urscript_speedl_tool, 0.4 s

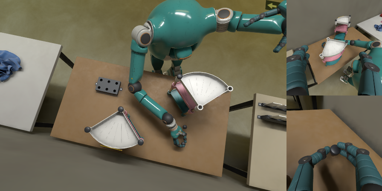R 268 1169 -76, 51 54 -67, -67 -23 -70, 19, tips 0 -18 146, 12 15 145, -12 21 147. L 459 570 362, -60 58 -55, -67 0 74, 126, tips 0 75 145, 12 -74 147, -12 -74 147. Base. Camera 1208, -1 98 22, 100 1 0

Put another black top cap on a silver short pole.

speedl(in_tool([0.067, 0.014, -0.045, 0.07, 0.02, -0.05]), a=5) # right
rq_move(218) # right
set_thumb([0.000, -0.004, 0.003]) # right
set_index([0.000, 0.003, 0.002]) # right
set_middle([0.000, 0.002, 0.001]) # right
speedl(in_tool([0.000, 0.000, 0.000, 0.00, 0.00, 0.00]), a=5) # left
rq_move(0) # left
set_thumb([0.000, 0.000, 0.000]) # left
set_index([0.000, 0.000, 0.000]) # left
set_middle([0.000, 0.000, 0.000]) # left
set_base([0.000, 0.000, 0.000])
